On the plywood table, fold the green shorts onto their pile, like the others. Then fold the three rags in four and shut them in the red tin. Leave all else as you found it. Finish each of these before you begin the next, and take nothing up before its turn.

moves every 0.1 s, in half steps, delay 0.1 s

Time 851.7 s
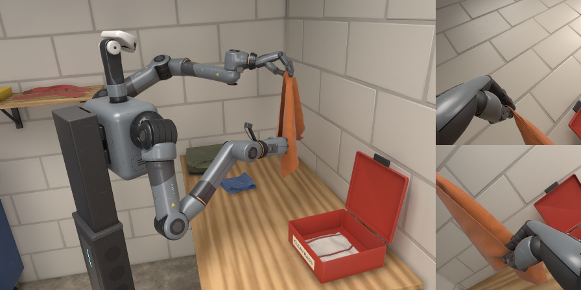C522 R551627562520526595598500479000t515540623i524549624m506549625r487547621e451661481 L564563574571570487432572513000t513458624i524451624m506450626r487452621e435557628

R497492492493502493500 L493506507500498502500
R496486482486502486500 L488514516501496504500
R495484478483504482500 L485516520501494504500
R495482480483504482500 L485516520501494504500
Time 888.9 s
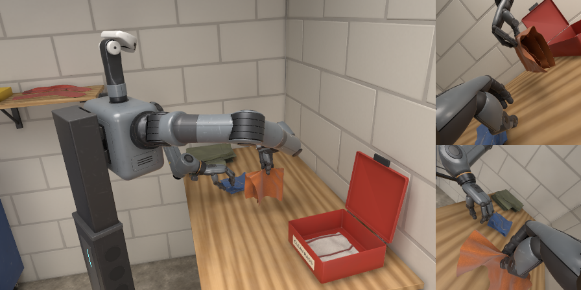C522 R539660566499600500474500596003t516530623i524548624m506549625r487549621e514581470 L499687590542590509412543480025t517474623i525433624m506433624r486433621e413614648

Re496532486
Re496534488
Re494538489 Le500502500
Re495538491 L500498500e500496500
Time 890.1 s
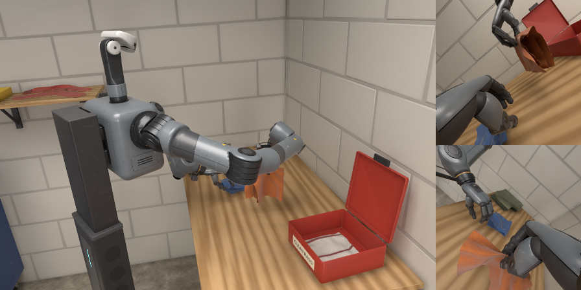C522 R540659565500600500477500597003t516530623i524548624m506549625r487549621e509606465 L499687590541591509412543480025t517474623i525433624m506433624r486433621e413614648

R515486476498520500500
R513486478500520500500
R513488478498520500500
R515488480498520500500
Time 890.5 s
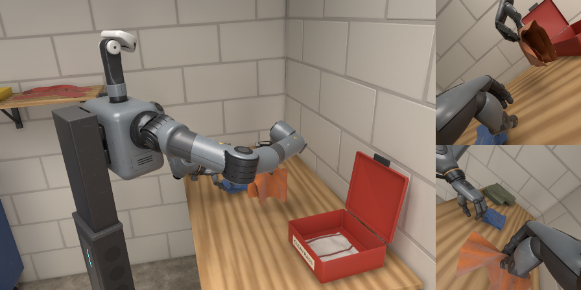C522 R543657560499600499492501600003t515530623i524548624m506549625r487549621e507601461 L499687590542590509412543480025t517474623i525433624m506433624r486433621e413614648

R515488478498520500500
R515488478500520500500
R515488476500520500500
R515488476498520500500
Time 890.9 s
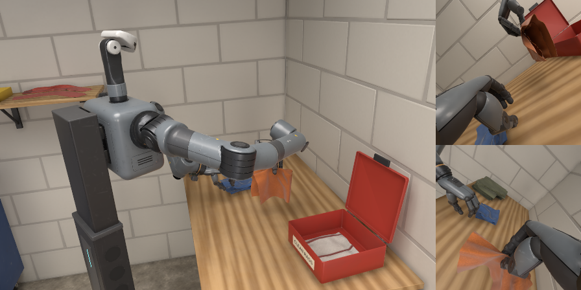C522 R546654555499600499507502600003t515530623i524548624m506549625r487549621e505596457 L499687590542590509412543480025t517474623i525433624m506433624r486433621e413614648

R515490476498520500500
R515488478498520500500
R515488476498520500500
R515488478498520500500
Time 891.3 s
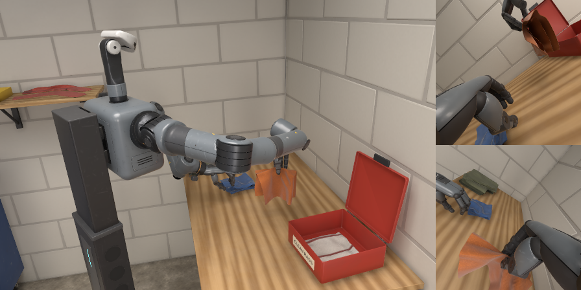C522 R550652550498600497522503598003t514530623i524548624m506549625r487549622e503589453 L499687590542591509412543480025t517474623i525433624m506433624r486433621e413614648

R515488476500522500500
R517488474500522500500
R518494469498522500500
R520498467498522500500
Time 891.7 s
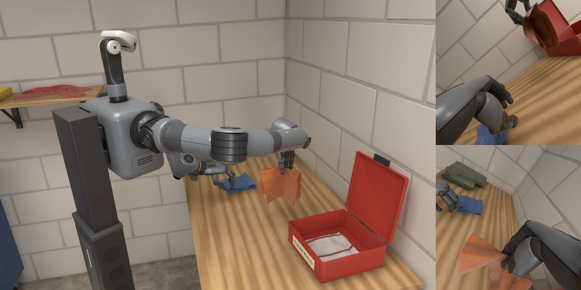C522 R553650544498600497537504593002t514530623i524548624m506549625r487549622e500582451 L499687590542590509412543480025t517474623i525433624m506433624r486433621e413614648

R520500465498522500500
R520498465498522500500
R521498463498522500500
R521498463498522500500
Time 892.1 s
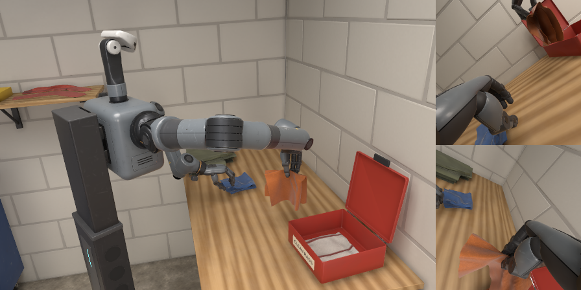C522 R558649536497600496552505585002t513530623i524548624m506549625r487550622e497573451 L499687590542590509412543480025t517474623i525433624m506433624r486433621e413614648

R519500463498522502500t509542480
R519500463498524502500
R521500463498524500500
R521500463498522500500
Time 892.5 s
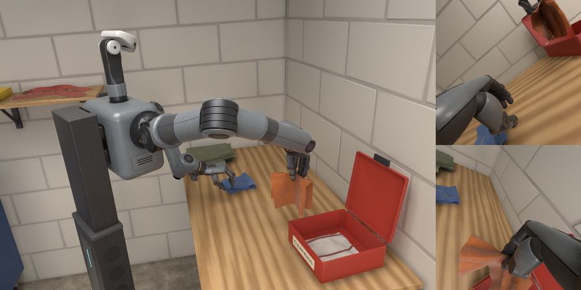C522 R562649528495600496566506575002t513530623i524548624m506549625r487550622e495563453 L499687590542590509412543480025t517474623i525433624m506433624r486433621e413614648

R520498465498522500500e492466515
R521498463498524502500e492468515
R521498463498522502500e494470517
R522498465498522500500e496470519
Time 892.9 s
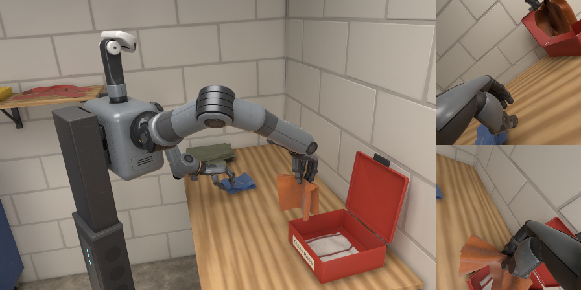C522 R567649520493600496577508563002t512530623i524548624m506549625r487550622e493557456 L499687590542590509412543480025t517474623i525433624m506433624r486433621e413614648

R520500465498522500500e497470521
R519502463498522500500e497472523
R517506459498522502500e499478520
R515510458498520502500e500484516
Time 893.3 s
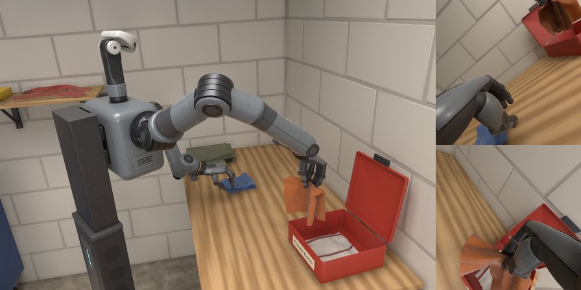C522 R571650512492600496587509549002t512530623i523547624m506549625r487550622e493551460 L499687590542590509412543480025t517474623i525433624m506433624r486433621e413614648

R512512456498518502500e500488514
R512514456499518504500e502490514
R514512456499520504500e504490516
R515512458498520502500e504492516
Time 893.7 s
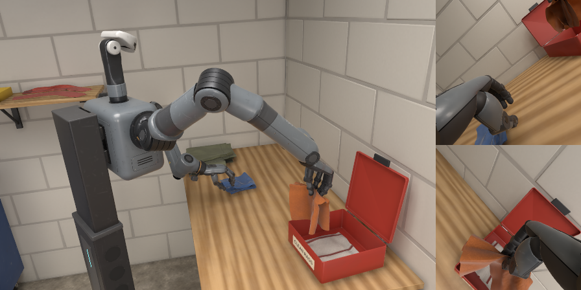C522 R574652502488599496592512537002t512530623i523547624m506549625r487550622e493549463 L499687590542590509412543480025t517474623i525433624m506433624r486433621e413614648

R512512456498518502500e504494516
R511516458498516502500e508498513
R506530473499510504500e515508510
R500544488499504504500e521518509
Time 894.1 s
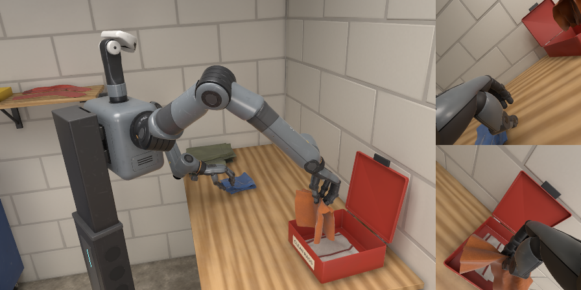C522 R576657494486599497595514526002t511530623i523547624m506549625r487550622e495549465 L499687590542590509412543480025t517474623i525433624m506433624r486433621e413614648

R497552494497500504500e521524509
R497548496e519524508
R498528498500500502500e511514505
R498508498e504504501
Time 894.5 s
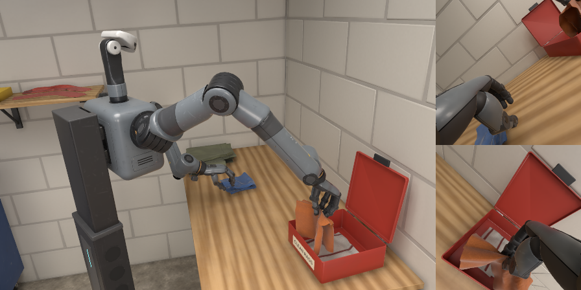C522 R575666493483598496595517526002t511530623i523547624m506549625r487550622e499554467 L499687590541591509412542480025t517474623i525433624m506433624r486433621e413614648

hold
hold
hold
hold
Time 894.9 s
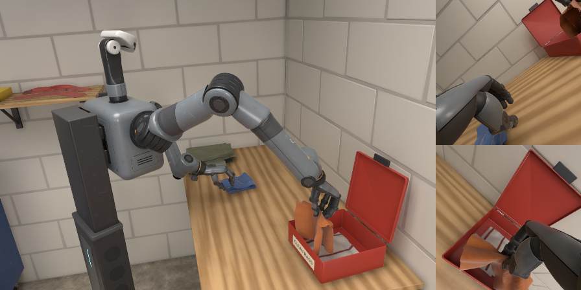C522 R575666493483598496595517526002t511530623i523547624m506549625r487550622e499554467 L499687590542590509412543480025t517474623i525433624m506433624r486433621e413614648

hold
R500498500
hold
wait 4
Re499506494
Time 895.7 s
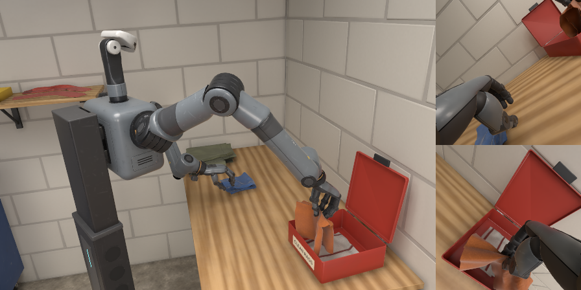C522 R575666493483598496595517526002t511530623i523547624m506549625r487550622e499554467 L499687590542590509412543480025t517474623i525433624m506433624r486433621e413614648

Re498510486
Rr501492496e498512482
Re498512482
Re495514480
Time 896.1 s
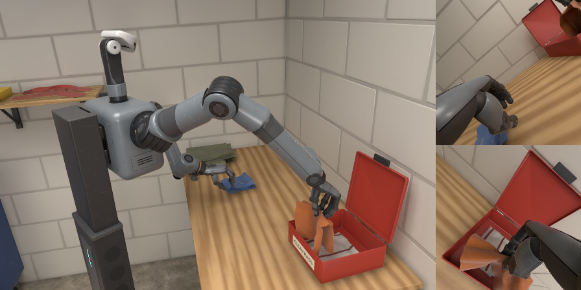C522 R575666493483599496595517526002t512530623i523547624m506549625r487549621e499556463 L499687590542590509412543480025t517474623i525433624m506433624r486433621e413614648

hold
hold
hold
hold
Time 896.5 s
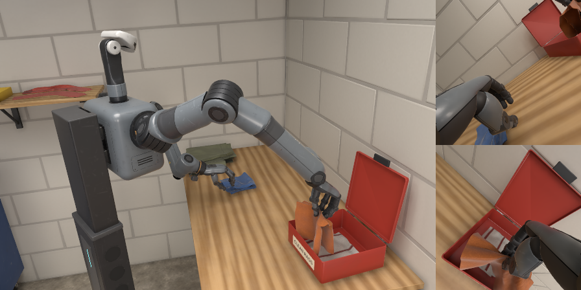C522 R575666493483598496595517526002t512530623i523547624m506549625r487549621e498557462 L499687590542590509412543480025t517474623i525433624m506433624r486433621e413614648

hold
hold
hold
hold
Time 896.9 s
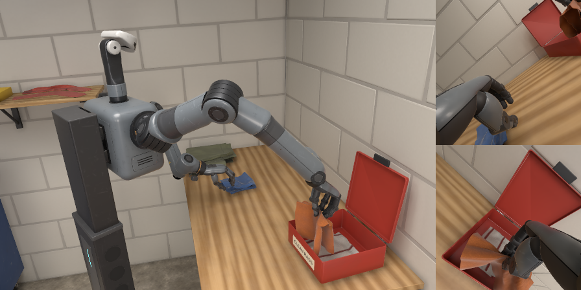C522 R575666493483598496595517526002t512530623i523547624m506549625r487549621e498557462 L499687590542590509412543480025t517474623i525433624m506433624r486433621e413614648

hold
hold
Re504492512
Re505484524
Re506482527
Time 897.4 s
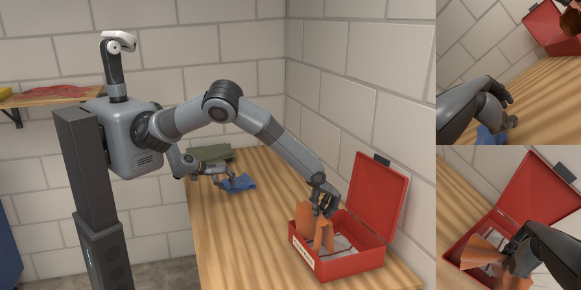C522 R575666493483598496595517526002t512530623i523547624m506549625r487549621e499556464 L499687590542590509412543480025t517474623i525433624m506433624r486433621e413614648

Re503484526
Re503486524
Re503486522
hold
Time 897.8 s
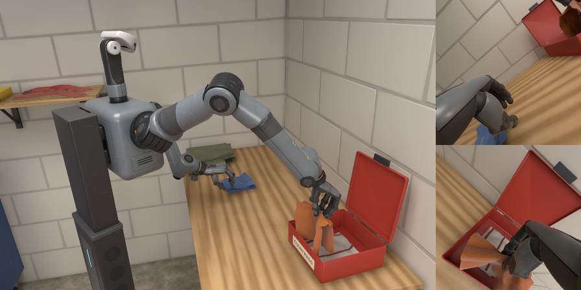C522 R575666493483598496595517526002t512530623i523547624m506549625r487549621e500553469 L499687590541591509412543480025t517474623i525433624m506433624r486433621e413614648

Re503490520
hold
Re503490522
hold
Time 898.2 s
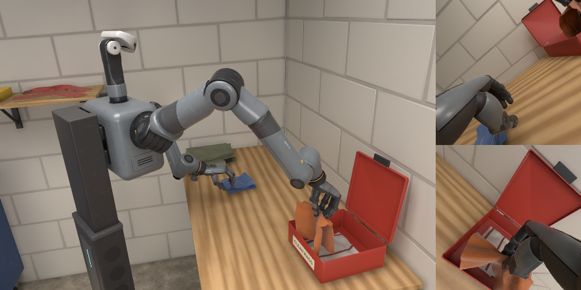C522 R575666493483598496595517526002t512530623i523547624m506549625r487549621e500551473 L499687590541591509412543480025t517474623i525433624m506433624r486433621e413614648

Re503490520
R500500500
Re503492522
R500502500
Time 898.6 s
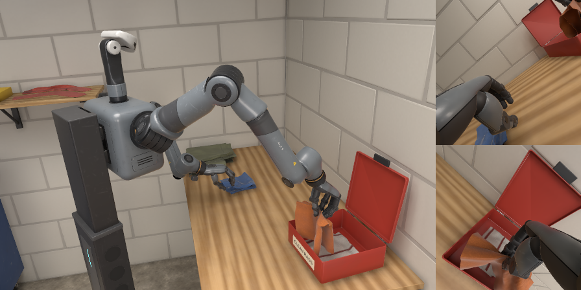C522 R575666493483598496595517526002t512530623i523547624m506549625r487549621e501549476 L499687590542590509412543480025t517474623i525433624m506433624r486433621e413614648

R496512499499502496500
R496524499501502492500
R494532497501502492500e488552411
R493532495501502492500e484562411
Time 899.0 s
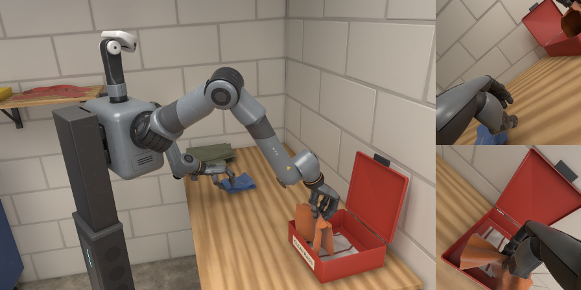C522 R575670493487599496596514525002t512530623i523547624m506549625r487549621e499555465 L499687590542591509412543480025t517474623i525433624m506433624r486433621e413614648

R492532497503502490500e481564422
R492532501503502490500e481566434
R498526502501502492500e483566446
R503518504501500496500e479570450
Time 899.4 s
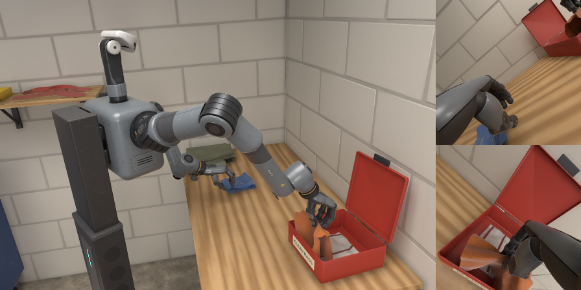C522 R573677493493600498597507524002t511530623i523547624m506549625r487549621e495569450 L499687590542591509412543480025t517474623i525433624m506433624r486433621e413614648

R502516500e483564462
R504518497e489550475
R512512502
R519510506
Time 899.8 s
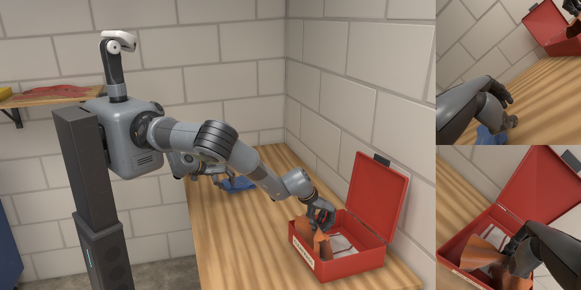C522 R574681493494600498597506524002t511530623i523547624m506549625r487549621e493581445 L499687590542590509412543480025t517474623i525433624m506433624r486433621e413614648

R523508507
R523508507500500502500
R525508505
R523508505498500502500
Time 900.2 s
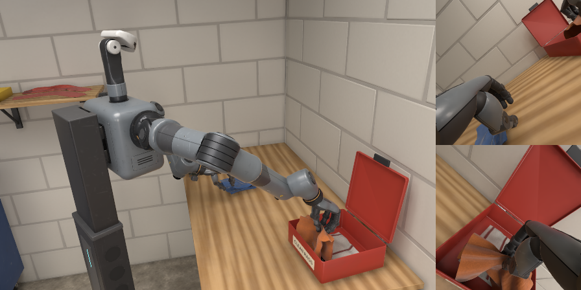C522 R579682494493600498597507524002t511530623i523547624m506549625r487549621e494588445 L499687590542590509412543480025t517474623i525433624m506433624r486433621e413614648

R523508505498500502500
R525508505
R523512505498502502500
R519516504499500504500
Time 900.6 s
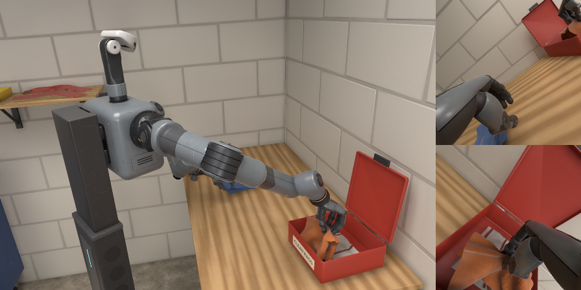C522 R584685495492600498597509524002t511530623i523547624m506549625r487549621e496595447 L499687590542590509412543480025t517474623i525433624m506433624r486433621e413614648

R519518504499500506500
R519520504499500506500
R519520506499500504500
R519520506499500504500
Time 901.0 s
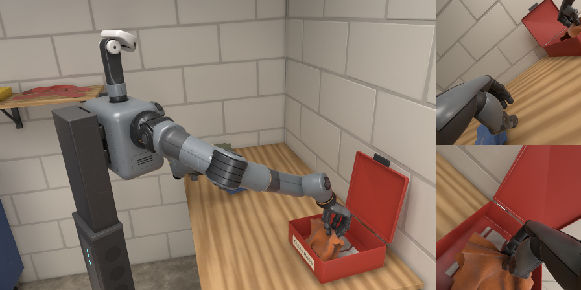C522 R588689496487599497596513525002t511530623i523547624m506549625r487549621e499602451 L499687590542590509412543480025t517474623i525433624m506433624r486433621e413614648

R519518506499502506500
R517518506497500506500
R517522506497500504500
R517522504499500504500
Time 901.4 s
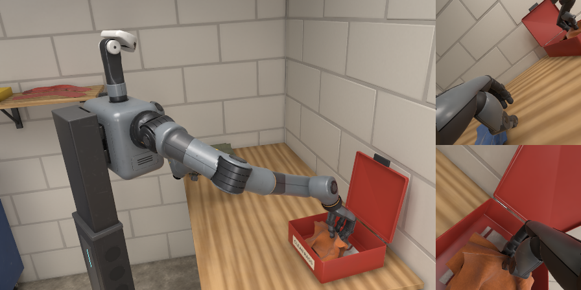C522 R592693497483598495595518524002t512530623i523547624m506549625r487549621e502608457 L499687590542590509412543480025t517474623i525433624m506433624r486433621e413614648

R517524504499500506500
R519522504499500506500
R517524504499502504500
R517522504497502504500
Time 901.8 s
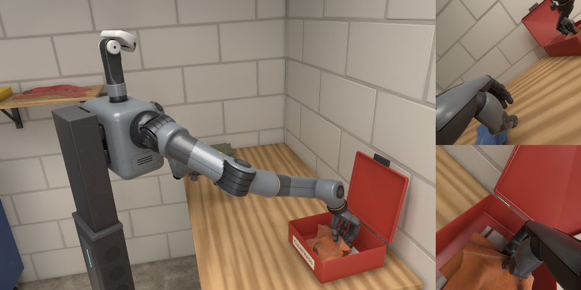C522 R596698498478598495594522524002t512530623i523547624m506549625r487549621e506614463 L499687590542590509412543480025t517474623i525433624m506433624r486433621e413614648

R515518504499500504500
R510514503499500504500
R508512501499500504500
R508510501499500504500
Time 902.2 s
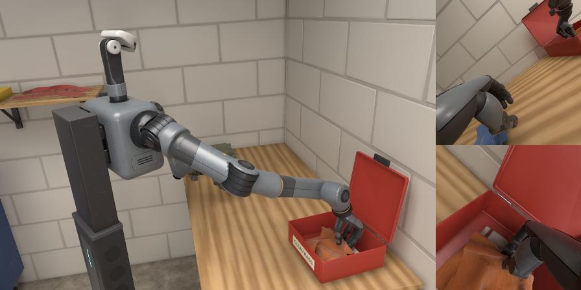C522 R598702498475597494594526523002t512530623i523547624m506549625r487548621e508617470 L499687590542590509412543480025t517474623i525433624m506433624r486433621e413614648

R504506501
hold
hold
hold
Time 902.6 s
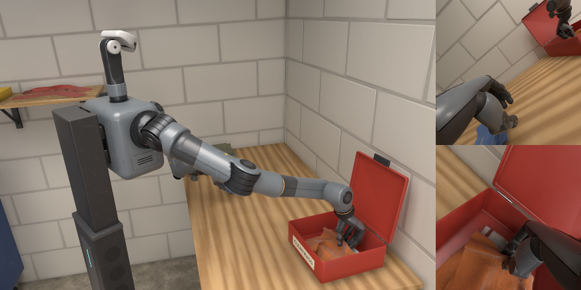C522 R599703499473596493593527524002t512529623i523547624m506549625r487548621e509618472 L499687590541591509412543480025t517474623i525433624m506433624r486433621e413614648

hold
R502500502t510542480
R504498501500500498500t509533487i499487493m500494496r500500499
R504498501501500496500t506512497i501508501m500511500r499511500
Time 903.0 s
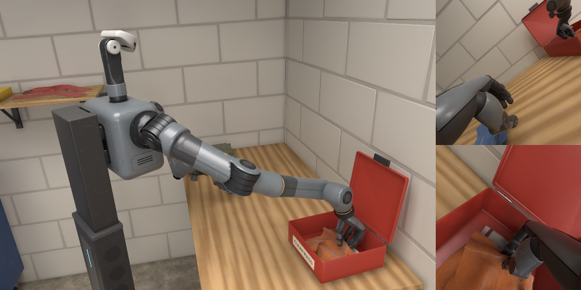C522 R599703499474596493593527524002t512529623i523547624m506549625r487549621e509618472 L499687590542590509412543480025t517474623i525433624m506433624r486433621e413614648

R504498501t505495500i502520501m500519500r498520500
R504498501501500496500t504490501i502522500m500521499
R504498501t503485501i502520498m500517499r499511499
R504498501500500498500t501492501i501510500m500507500r499507500
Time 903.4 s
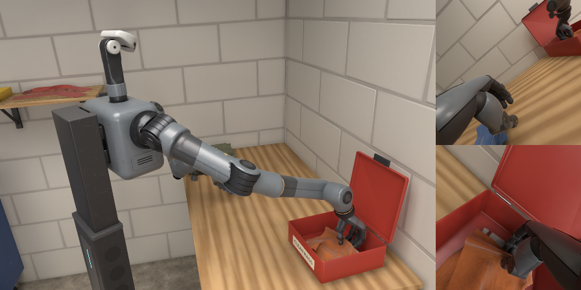C522 R600703499477597494594524524026t517525623i525567625m506569624r486567621e509618472 L499687590542590509412543480025t517474623i525433624m506433624r486433621e413614648

R504498503501500496500t500498500i500502500
R504496503501500494500
R502492502501500494500m500499500
R502490500501500494500
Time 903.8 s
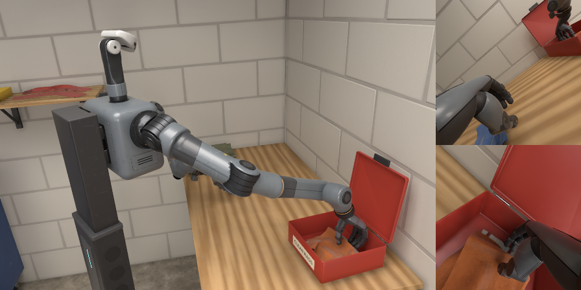C522 R602702500480598495595521524036t517521623i526573624m506573625r485572621e508618471 L499687590542591509412543480025t517474623i525433624m506433624r486433621e413614648

R504492497501500494500
R504492499501500496500
R502490502501500496500
R500480502503500494500
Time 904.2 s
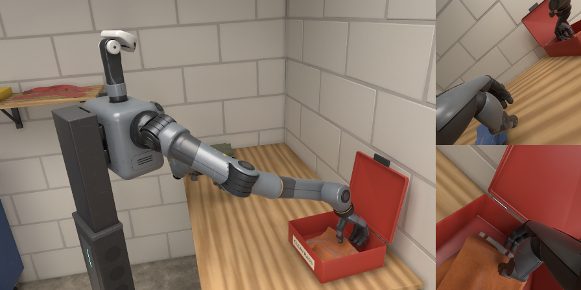C522 R602701499483599495596517524035t517521623i526572624m506572625r485572621e507617468 L499687590542590509412543480025t517474623i525433624m506433624r486433621e413614648

R500468500503500492500
R500462498501500492500
R500464500501500492500
R500464502503500494500
